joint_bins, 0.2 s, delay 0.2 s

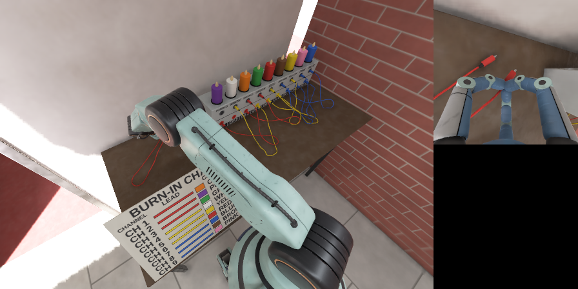R joints -21 61 69 123 -44 -11, 677 119 53, 42 -43 -80, -34 -89 30, 1, tips 0 -9 133, 5 3 130, -8 6 133. Torso joints 306. Base. Head -28 54. Camera 35 176 749, 52 -28 -81, -47 -88 0

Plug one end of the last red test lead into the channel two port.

128 119 136 127 128 130 0 128 128 128 128 128 128 128 128 128 128 128 128 128 128 128
